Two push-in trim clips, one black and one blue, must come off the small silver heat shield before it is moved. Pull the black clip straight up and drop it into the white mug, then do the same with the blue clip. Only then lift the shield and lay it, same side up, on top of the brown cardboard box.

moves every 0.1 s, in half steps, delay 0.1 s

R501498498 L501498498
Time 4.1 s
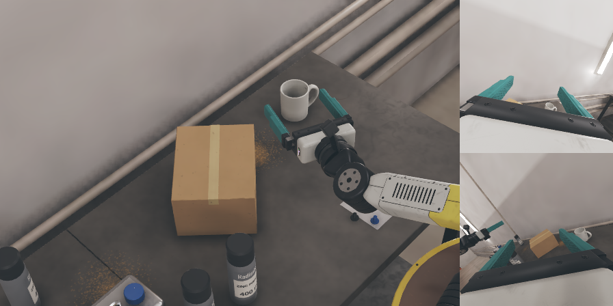C546 R613780574401507515516532593110e668727491 L516760535464507593593503536110e606730419

L508504501493502506500
L516514509485506515460
L524524515471510527460
L533536519459514539460
L540542518454520545500
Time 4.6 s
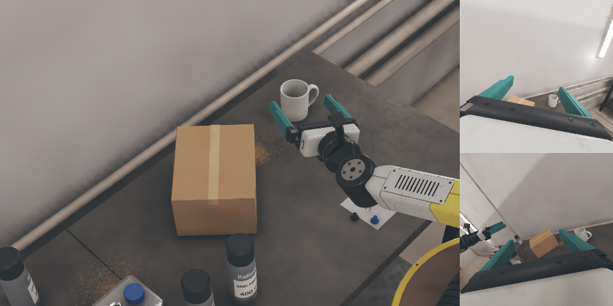C546 R613779574401507515516532593110e668727491 L519764538467518593593523528109e606730419

L541548516450524548460
L540550513450528548466
L539550511451530546500
L537554505451534546500
L534554502453536547500
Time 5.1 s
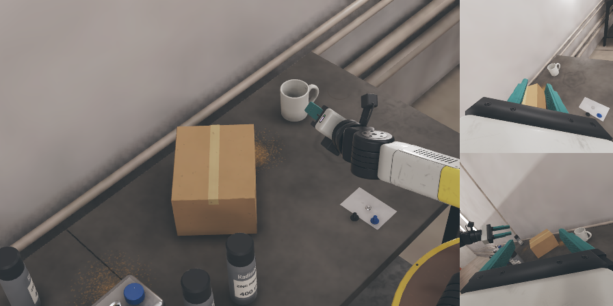C546 R613779574401507515516532593110e668727491 L530778542475547585573567484044e607729422

L532556501456540546500
L530558500457542544500
L528562501457544544500
L528562501457548542500
L526566500461550540500
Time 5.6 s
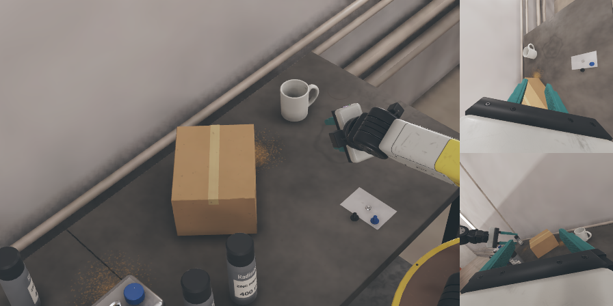C546 R613779574401507515516532593110e668727491 L539795543481571568523570433044e605727428

L525570502463552539500
R502500496 L524574504464554537500
L524578504465556535500
L525586507468558532500
L526594511470560528500
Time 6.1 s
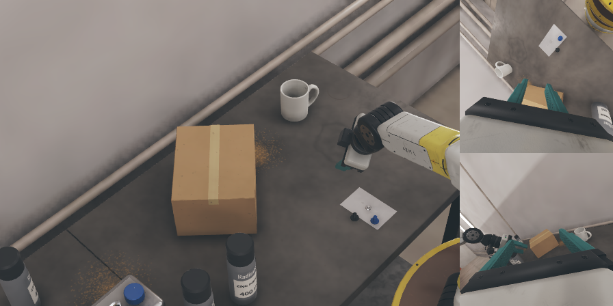C546 R613780574401507515516532593110e668727491 L545816545483585549460540417044e594726436

L526600511472558525500
L526602511475554522500
L524600510480550520500
L520602509485544515500
L518598508486536511500e428530575
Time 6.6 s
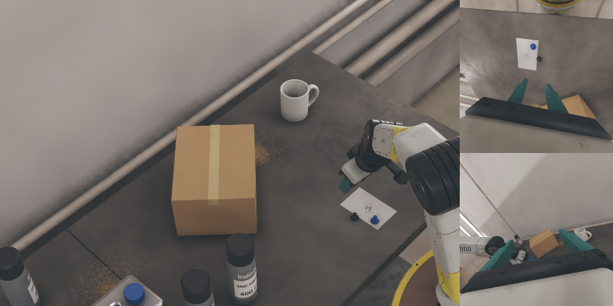C546 R613780574401507515516532593110e668727491 L552845549486592536417509445044e571728452

L515592506490528509500
L511576505493520506500
L508554501497514503500
L505530498499508502500
L502510496
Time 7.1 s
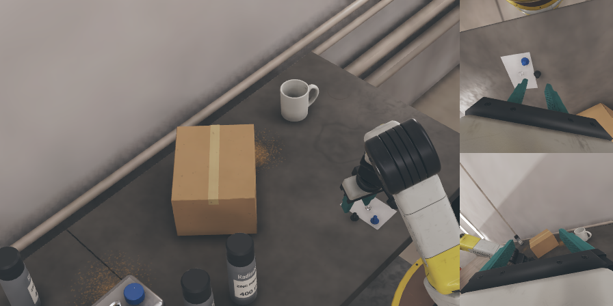C546 R613780574401507515516532593110e668727491 L555866551488594531407500464044e557736472

L499500497
hold
hold
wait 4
L501508498
L501520498
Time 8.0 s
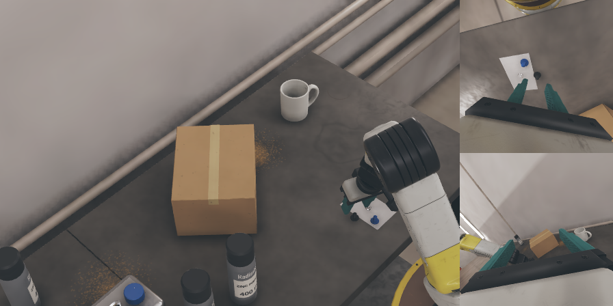C546 R613780574401507515516532593110e668727491 L555867551488594531407500464044e557736472

L501530498
L502532501500500500500
L500526500
L501518498
L501508498
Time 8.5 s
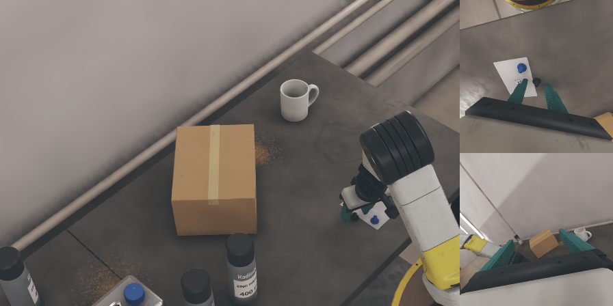C546 R613780574401507515516532593110e668727491 L555874551488594531407500464044e556739478

L499504497
hold
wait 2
L501498498500500500460
L501498498500500500460
L501498498500500500460
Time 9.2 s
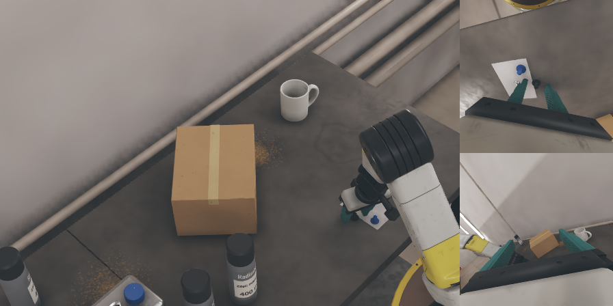C546 R613780574401507515516532593110e668727491 L555875551488594531407500464044e556739480

hold
L501500498500500500471
hold
L501494498
L501484498
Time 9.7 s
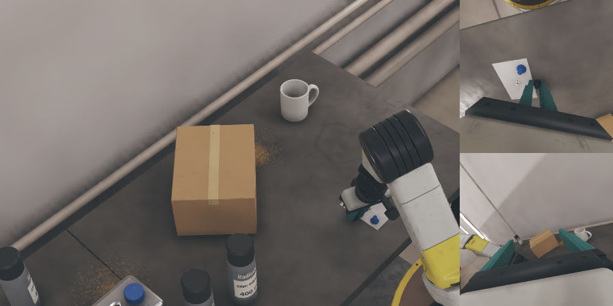C546 R613780574401507515516532593110e668727491 L555875551488594531407500464016e556739480

L499470497
L501456498
L501456498
L501466498
L501480498
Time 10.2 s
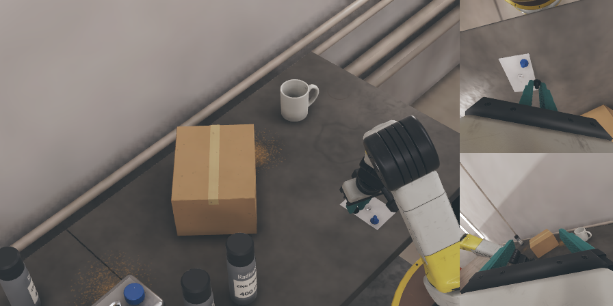C546 R613780574401507515516532593110e668727491 L555867551488594531407500464016e557736472

L501490498
hold
hold
L501500498
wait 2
L502500496
hold
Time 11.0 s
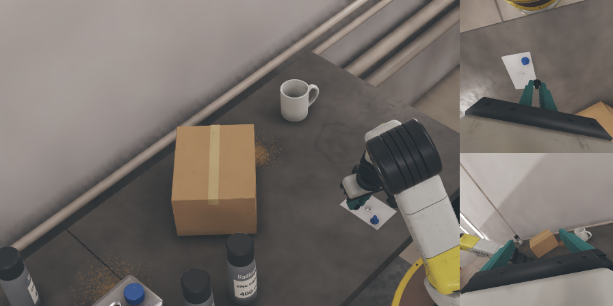C546 R613780574401507515516532593110e668727491 L555864551488594531407500464016e558735470

L501500498
hold
hold
L495494515502500501500
L488488538
L481484564504500502500
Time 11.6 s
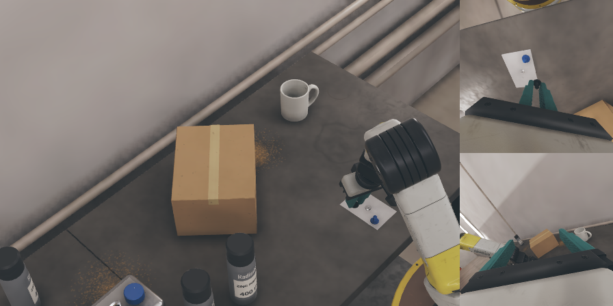C546 R613780574401507515516532593110e668727491 L554864554488594531407500464016e557736471

L474478585505500502500
L471474592507502503500e467530540
L470474594507502503500
L467474595507500503500
L469474596507500503500
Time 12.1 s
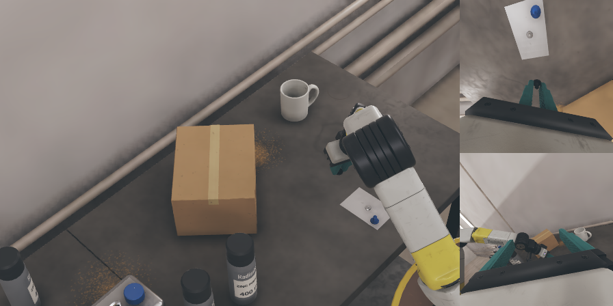C546 R613780574401507515516532593110e668727491 L546858578487593535406500465016e549743481

L469474596507500503500
L469474596507500503500
L470474594507502503500
L470474594507502503500
L469476596508500501500e485558559
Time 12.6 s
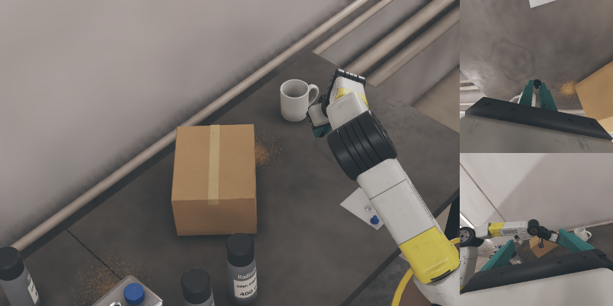C546 R613780574401507515516532593110e668727490 L537851605485590540406500466016e545754495

L468480597508500501500
L466488597507500503500
L471494596509502504500
L469500596509502504500
L469504591509500504500
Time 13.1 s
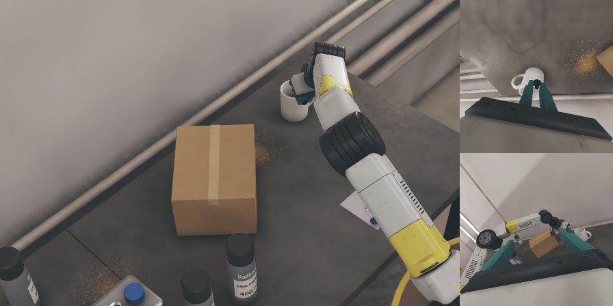C546 R613780574401507515516532593110e668727490 L528848633484588545406501467016e543771513

L477508573507500503500
L485506548507500503500
L492500523
L498498504
hold
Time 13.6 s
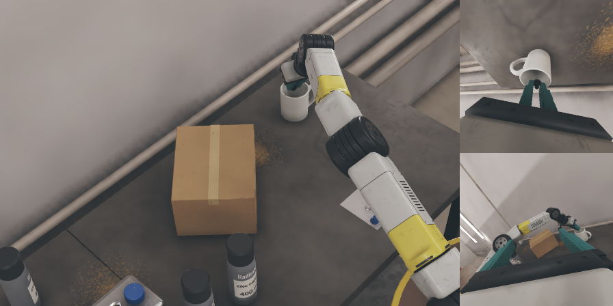C546 R613780574401507515516532593110e668727490 L523850648483585549406500467016e549788527

hold
hold
hold
L500496496
hold
L500496496
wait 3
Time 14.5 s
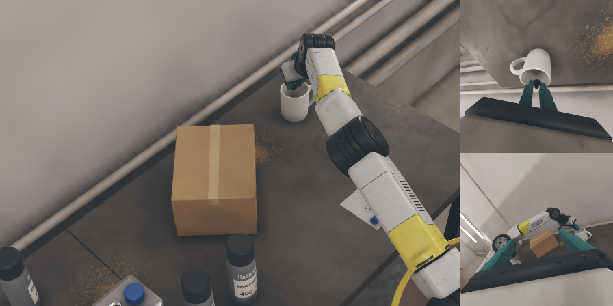C546 R613780574401507515516532593110e668727490 L523850647483585549406500467016e549788526

L502498496500500500528
hold
hold
hold
hold
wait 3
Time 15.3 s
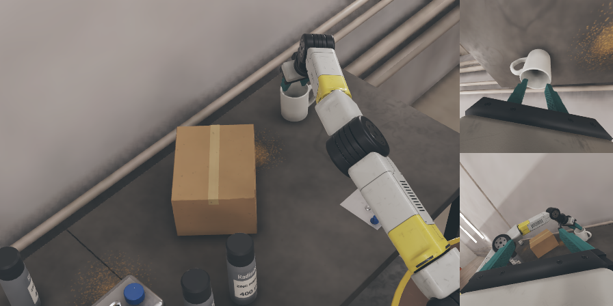C546 R613780574401507515516532593110e668727490 L523850647483585549406500467044e549788527

L503496488
L510494472498500499500
L521490448496502500500
L530488426494502499500e474434445
L538492409495502498500
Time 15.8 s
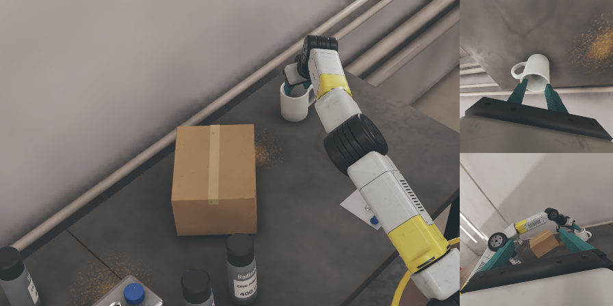C546 R613780574401507515516532593110e668727490 L525849642483586548406500467044e546781521

L540496404493502497500
L541500402493502497500
L540508404493502497500
L539514406493502497500
L541518407493502497500e500458450
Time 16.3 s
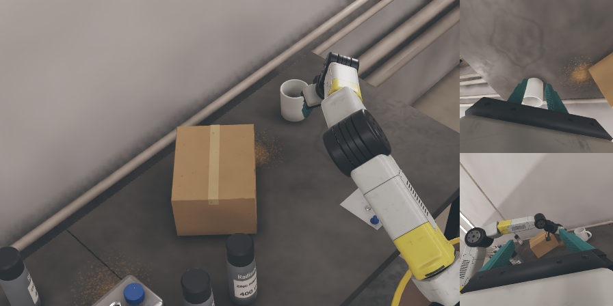C546 R613780574401507515516532593110e668727491 L536849616485589544405499469044e544760503

L543520407493502497500
L541522407493502497500
L541524407495502498500
L538524408495502498500
L538524408493502497500
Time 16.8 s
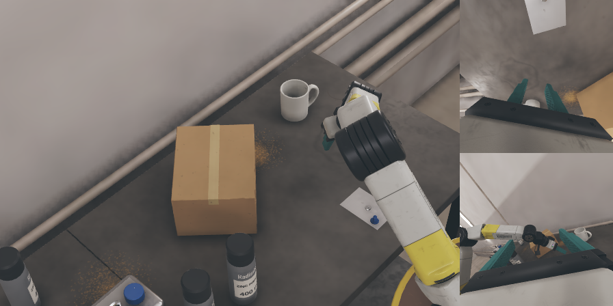C546 R613780574401507515516532593110e668727491 L548855591488591540404500471044e548748489

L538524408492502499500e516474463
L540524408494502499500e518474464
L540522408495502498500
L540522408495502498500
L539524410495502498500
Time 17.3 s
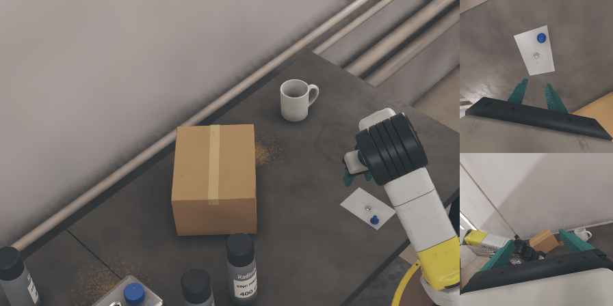C546 R613780574401507515516532593110e668727491 L559862566490593535404500472044e555739478

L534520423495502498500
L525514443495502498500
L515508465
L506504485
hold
